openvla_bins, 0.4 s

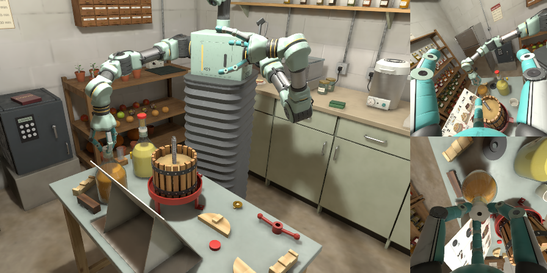R -393 46 1186, -2 91 42, 99 -4 13, 29, tips 0 -22 145, 19 14 145, -21 7 145. L 68 -306 1025, -92 -12 37, 38 -48 79, 142, tips 0 82 147, 71 -41 147, -71 -41 147. Base. Camera 806, 2 -90 -43

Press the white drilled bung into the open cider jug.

128 134 131 128 128 128 25 128 128 128 128 128 128 128 128 128 128 128 128 128 128 128 255 128 128 128 128 128 128 128 128 128 128 128 128
